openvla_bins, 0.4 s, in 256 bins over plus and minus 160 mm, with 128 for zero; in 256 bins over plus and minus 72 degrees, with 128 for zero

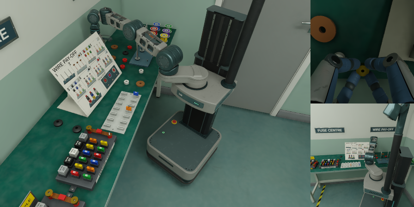R -392 -322 1462, -10 75 65, -82 31 -49, 19, tips 0 -18 157, 20 0 157, 0 20 157, -19 0 157. Base. Camera 869, 5 -71 -70

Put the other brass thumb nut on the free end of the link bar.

197 81 98 130 94 95 7 128 128 128 128 128 128 128 128 128 128 128 128 128 128 128
